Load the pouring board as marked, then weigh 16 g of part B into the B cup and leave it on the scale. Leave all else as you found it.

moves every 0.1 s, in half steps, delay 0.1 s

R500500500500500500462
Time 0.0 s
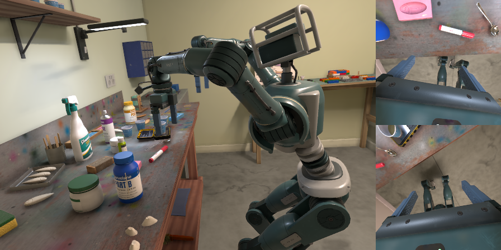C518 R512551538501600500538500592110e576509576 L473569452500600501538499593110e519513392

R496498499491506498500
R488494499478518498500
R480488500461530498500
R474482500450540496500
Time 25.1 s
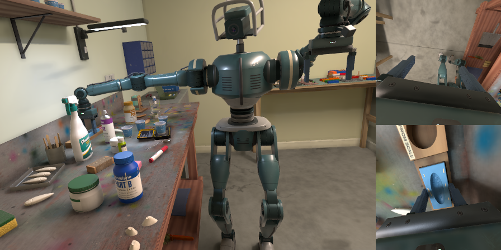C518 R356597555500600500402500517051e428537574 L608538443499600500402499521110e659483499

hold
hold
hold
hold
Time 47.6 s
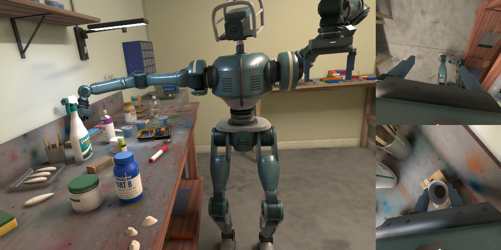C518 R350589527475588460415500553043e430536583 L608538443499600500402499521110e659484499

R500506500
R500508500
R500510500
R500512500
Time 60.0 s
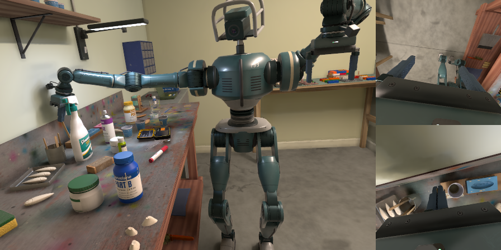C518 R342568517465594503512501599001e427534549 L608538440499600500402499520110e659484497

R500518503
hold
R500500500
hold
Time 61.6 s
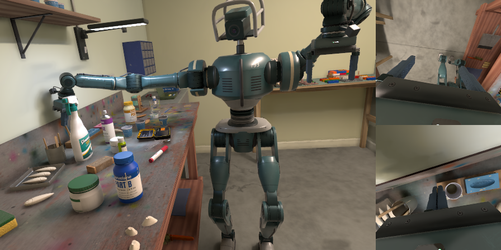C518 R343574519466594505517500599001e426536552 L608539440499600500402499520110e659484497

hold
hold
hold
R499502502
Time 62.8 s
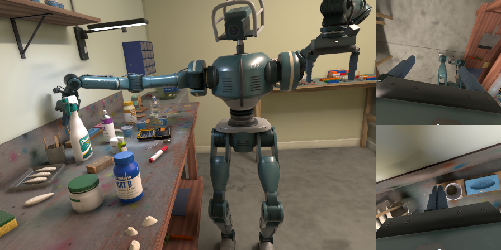C518 R345574520456589508517500599001e426537561 L608538440499600500402499520110e659484497

R520506498503500525500
R514506498502500514500
hold
hold
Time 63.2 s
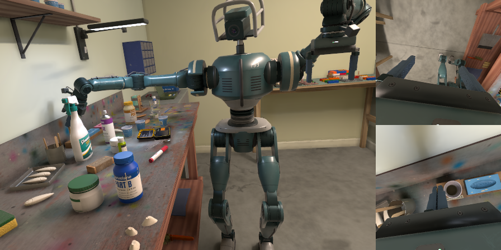C518 R348575519443582510517500599001e428536571 L608538440499600500402499520110e659484497

hold
R501506498
R501512498
R500516500
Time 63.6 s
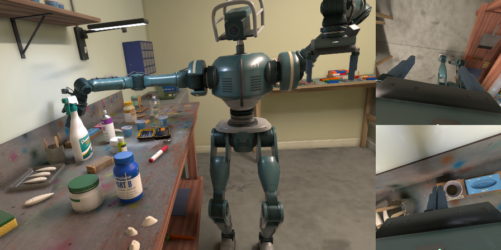C518 R348575519444582510517500599001e428536571 L608538440499600500402499520110e659484497

R500516500
R500514500
R500510500
hold
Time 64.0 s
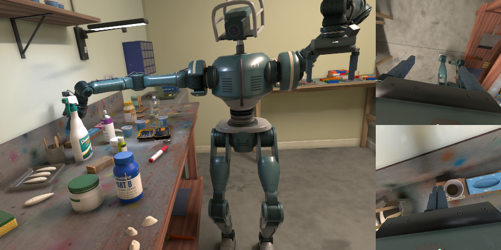C518 R348579519444582510517500599001e428537571 L608538440499600500402499520110e659484497

hold
R500500500
hold
R500500500500500500521
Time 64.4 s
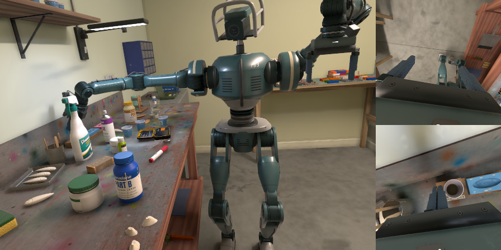C518 R348579519444582510517500599001e428537571 L608538440499600500402499520110e659484497

hold
R500502500
hold
hold
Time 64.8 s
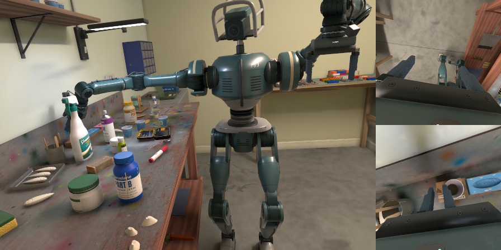C518 R348580519444582510517500599022e428537571 L608538440499600500402499520110e659484497

hold
hold
hold
R500478500 L497504498500516500495e508516486
R502452501500500500540 L495506496500534500500
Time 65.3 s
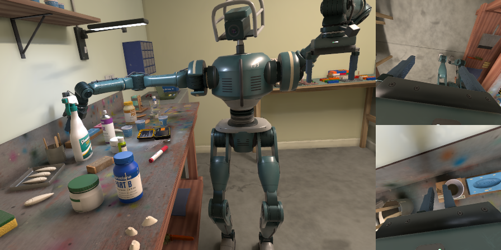C518 R348579519444582510517500599022e428537571 L608538440499600500402499521110e659484497

R512428504500494500540 L495512494500552500495
R523418510500488500540 L491512493500564500500e504522478
R540418521501478498540 L491514493500570500495
R556426523501470498534 L491514493500570500500
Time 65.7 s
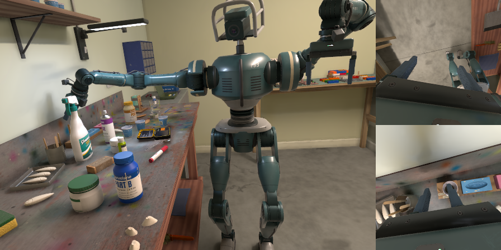C518 R352563520443582506510500599045e428536573 L606541439499600500419499559096e660488492

R573438511501462498500 L491514493500572500495
R583452491502460497500 L491514493500572500500
R587472466504462495500 L490516490500570500495
R587490446502462497500 L490514490500572500500
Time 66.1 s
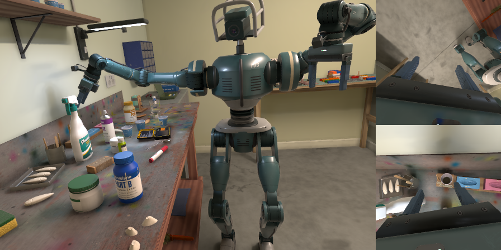C518 R368551521445583491482499598075e432534586 L604544437499600500461500592086e660492488

R586500438502464497500e498508499 L489514491500572500495
R585502437502466497500 L491514493500570500500
R587502434501464496500 L491514493500572500495
R586502435501464496500 L492514491500572500500
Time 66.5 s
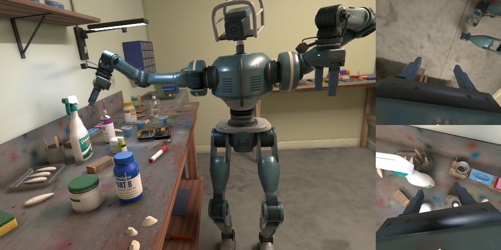C518 R387550508450584479457497590075e432534586 L602547435499600500515500599076e660495485

R585502437502466497500 L489514491500572500496
R585502437502466497500 L489514491500572500500
R583504435502464497500 L490514490500572500500
R582508434502462497500 L491516493500572500500
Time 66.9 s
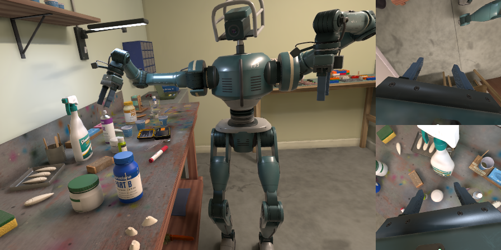C518 R406550494459586468434497575075e430535581 L600550433500600500564500577071e658498481

R574520431501462496500 L491514493500570500500
R565534426501460496500 L491514493500570500500e495518484
R549548427502458497500 L489514491500570500500e495520484
R536560427502458497500 L490514490500572500500
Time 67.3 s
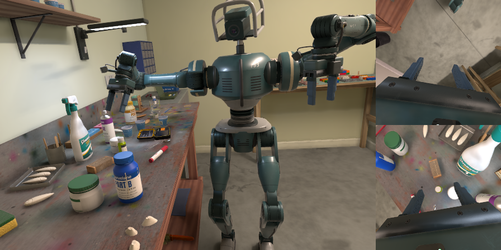C518 R421556478473587459415498553075e428535572 L598554432500600500594500533071e657501478

R520568435501462496500 L491514493500570500500
R506568444500466497500 L491512493500566500500
R498556458500474500500 L492510494500552500500
R498542470500482500500 L494508495500536500500
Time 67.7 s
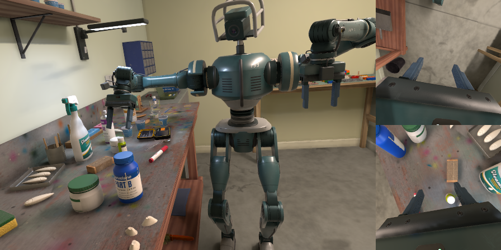C518 R425570465486588455404499527075e427537564 L596556430500600500599500483071e656504475

R498520486 L498504499500520500500
R500506497500498500500
hold
L500500500
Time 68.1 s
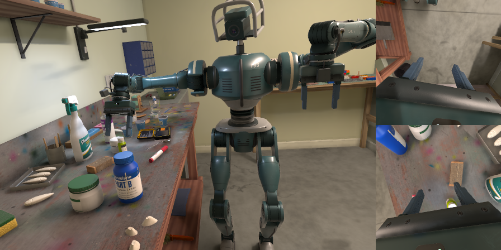C518 R425574462489588454402499522075e427539561 L596557429500600500596500471071e655505475

hold
B504505500
B511513500
B516519500
B515518500
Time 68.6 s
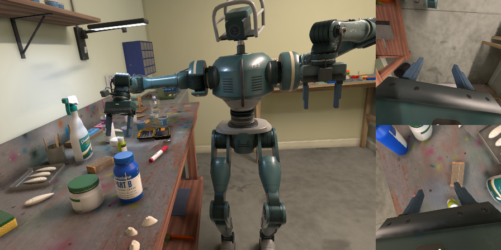C518 R426574460489588454402500522075e428539559 L597557427500600500596500471071e657505472

B509511500
B503504498
B502502494
B504505487
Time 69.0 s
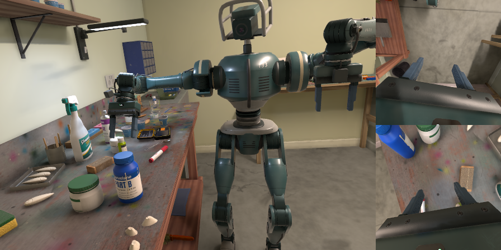C518 R431574454489588454402499522075e433539554 L602557421500600500596500471071e662505467

B507509479
B509512471
B512515464
B514518458
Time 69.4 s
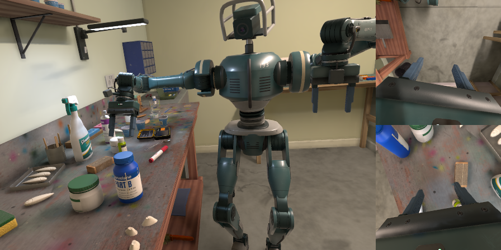C518 R428574460486588455404499528075e436539559 L597557416500600500594500465071e659505458

B516520452
B518522445
B521525440
B522527436
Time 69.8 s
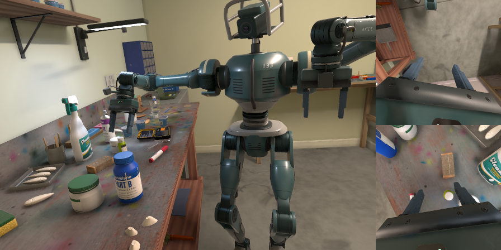C518 R424574472480588457409499542075e446539569 L584557405500600500588500452071e652505437

B524528431
B525529426
B526530424
B528532421
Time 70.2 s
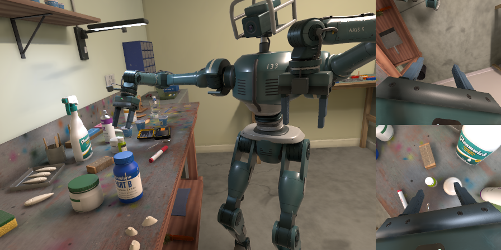C518 R420574491471588462420499559075e462539581 L563557392500600500576500435071e636505409

B529533419
B529533418
B529533417
B529533417
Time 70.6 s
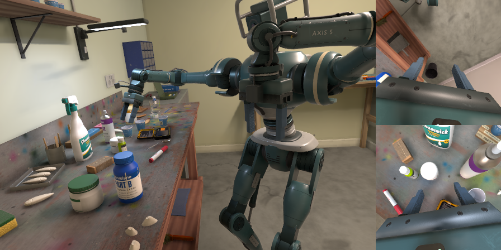C518 R421574511464588469434499575075e484539591 L539557383500600500560500420071e611505381

B528533417
B528532419
B528532420
B527531422
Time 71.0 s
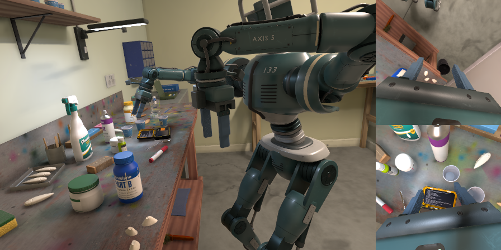C518 R428574536457588481458499591075e508539595 L506557380500600500536500407071e578505361

B526530425
B524529430
B522527434
B521525439
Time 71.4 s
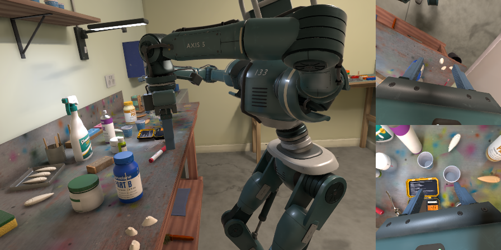C518 R439574554453588491480499598075e530539593 L479557385500600500513500401071e545505349

B520523443
B517521449
B514518456
B512516462
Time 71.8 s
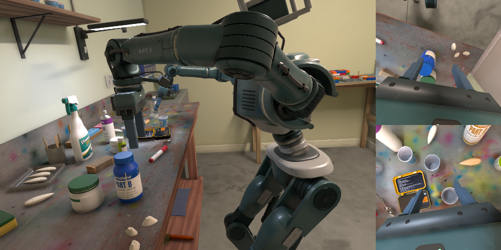C518 R449574566453588499497499600075e546539589 L459557392500600500496500400071e518505345

B511513468
B509510475
B506507483
B503505490
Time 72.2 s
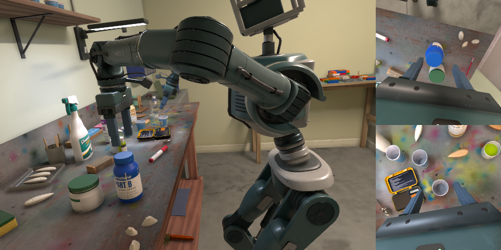C518 R456574572453588504507499600075e555539585 L449557398500600500486500401071e503505346

hold
hold
hold
hold
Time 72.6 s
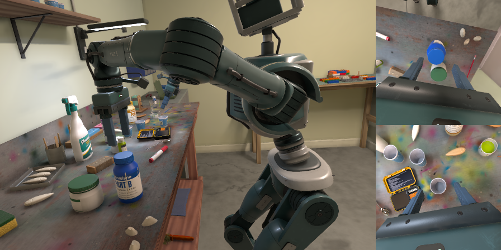C518 R458574573453588505509499600075e556539584 L447557399500600500484500401071e500505346

hold
R497520498500500500497
R494542498500500500496
R491558495
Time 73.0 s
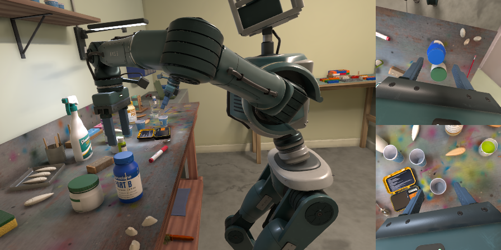C518 R458575573453588505509499600075e556539584 L447557399500600500484500401071e500505346

R491560495500500500497
R490550497
R487536500500500500497
R487528500
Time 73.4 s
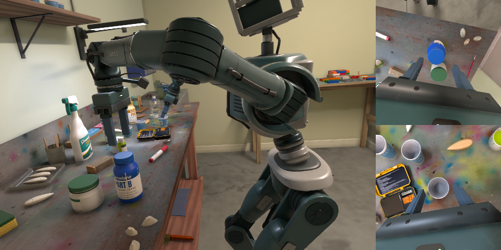C518 R456588572453588505509499600068e555540584 L447557399500600500484500401071e500505346

R487524500500500500497
R492516501
R497506500500500500497
hold
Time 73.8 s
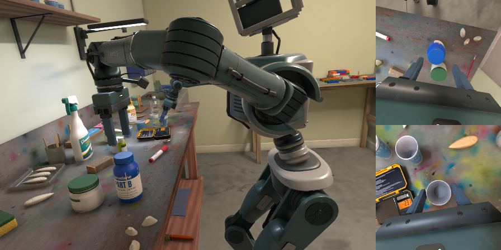C518 R453593572453588505509499600062e553542583 L447557399500600500484500401071e500505346

R500498500500500500497
hold
R500498500500500500497
R500500500
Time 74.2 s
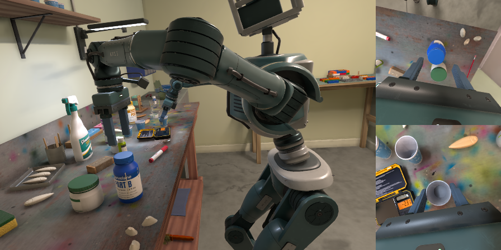C518 R453593572453588505509499600056e552542583 L447557399500600500484500401071e500505346

R500500500500500500497
hold
hold
hold
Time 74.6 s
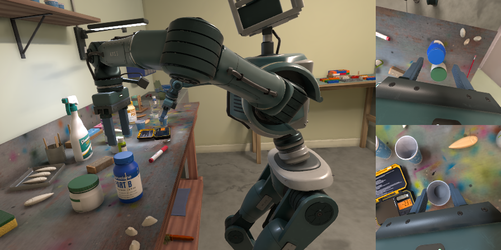C518 R453593572453588505509499600050e552542583 L447557399500600500484500401071e500505346

R501478498500498500497
R501456493500496500496
R500448474500486500500
R501454453500474500500
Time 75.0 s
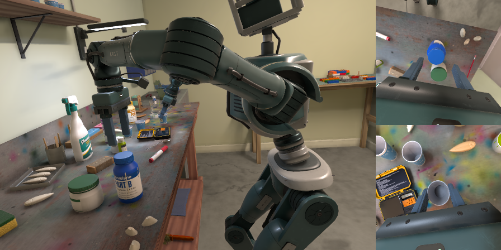C518 R453588572453588504508499600047e553541583 L447557399500600500484500401071e500505346

R503462441500468500500
R503470434500464500500
R503480431500462500497
R502488428500462500496
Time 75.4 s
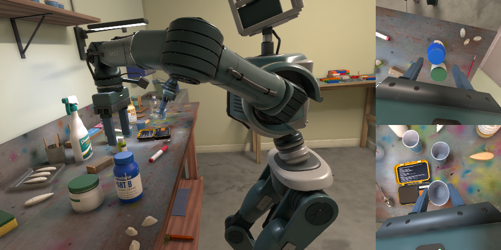C518 R454579558454588492481499598046e551541583 L447557399500600500484500401071e500505346

R502496426500462500500
R505502425498462499500
R505508425498462499500
R505512428500464500500e474502495
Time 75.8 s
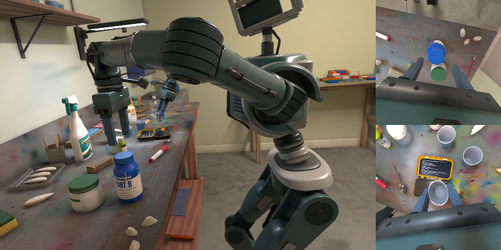C518 R454578542458588479454500589043e546542582 L447557399500600500484500401071e500505346

R504518430500464500500
R504520437500466500500
R503526457500478500500
R502528478498488499500
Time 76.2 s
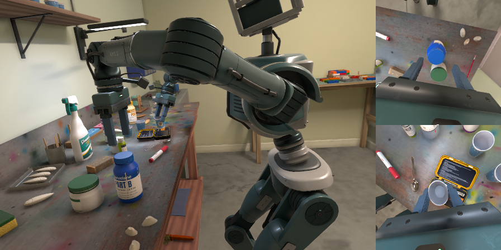C518 R455582527465588469433499574043e540544581 L447557399500600500484500401071e500505346

R501518493
hold
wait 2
R500502500
R500506500
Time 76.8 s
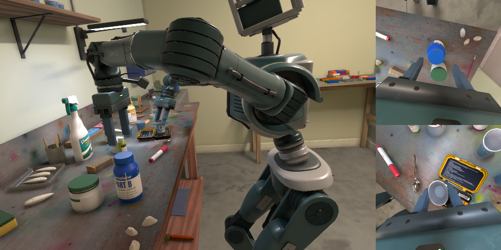C518 R455586525466588467431500572043e539545580 L447557399500600500484500401071e500505346

R500510500
R499512502
R499512502
R500512500
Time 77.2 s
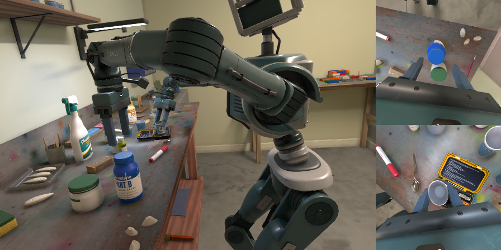C518 R455588525466588467431500572043e539545580 L447557399500600500484500401071e500505346

R500500500
hold
hold
hold
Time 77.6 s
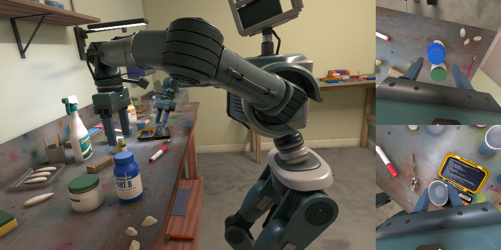C518 R455588525466588467431500572043e539546580 L447557399500600500484500401071e500505346

hold
hold
R500500500500500500526
hold
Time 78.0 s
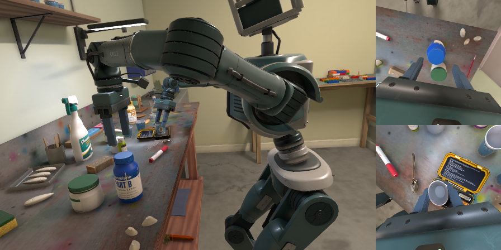C518 R455588525466588467431500572043e539546580 L447557399500600500484500401071e500505346

hold
hold
hold
hold
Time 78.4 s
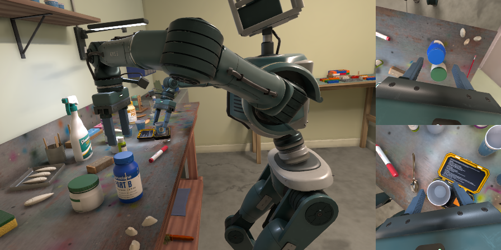C518 R455588525466588467431500572069e539546580 L447557399500600500484500401071e500505346

hold
hold
R502476501 L498524503500500500494
R501452498502498501523 L497546508
